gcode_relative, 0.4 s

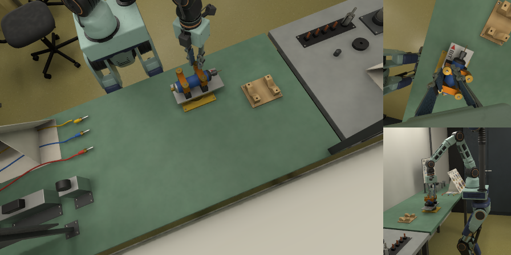R 339 288 147, 0 0 -100, 80 60 0, 24. Base. Camera 829 154 789, -37 4 -93, 36 93 -11

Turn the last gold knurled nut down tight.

G91 G1 X0.6 Y-0.3 Z-0.2 A-0.3 B-0.4 C-47.8 S0.0
